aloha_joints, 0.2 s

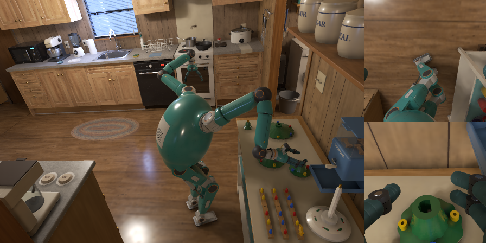R joints 155 57 123 127 132 91 125, 417 -592 114, 92 -24 -30, -28 -96 -8, 55, tips 0 -37 145, 12 36 147, -12 36 147. L joints 118 142 -66 113 -63 113 -22, 237 524 210, 0 -1 -100, 89 -46 0, 126, tips 0 75 145, 12 -74 147, -12 -74 147. Torso joints 377. Base. Camera -386 -1330 1000, 21 83 -53, 94 -31 -12
[2.053, 2.471, -1.155, 1.974, -1.106, 1.973, -0.388, 1.00, 0.000, 0.075, 0.145, 0.012, -0.074, 0.147, -0.012, -0.074, 0.147, 2.702, 0.992, 2.146, 2.217, 2.296, 1.597, 2.182, 0.44, 0.000, -0.037, 0.145, 0.012, 0.036, 0.147, -0.012, 0.036, 0.147, 0.377, 0.000, 0.000, 0.000]

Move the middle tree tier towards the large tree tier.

[2.054, 2.472, -1.151, 1.973, -1.104, 1.976, -0.388, 1.00, 0.000, 0.075, 0.145, 0.012, -0.074, 0.147, -0.012, -0.074, 0.147, 2.682, 0.851, 2.041, 2.237, 2.231, 1.554, 2.255, 0.44, 0.000, -0.037, 0.146, 0.012, 0.036, 0.147, -0.012, 0.036, 0.147, 0.376, 0.000, 0.000, 0.000]
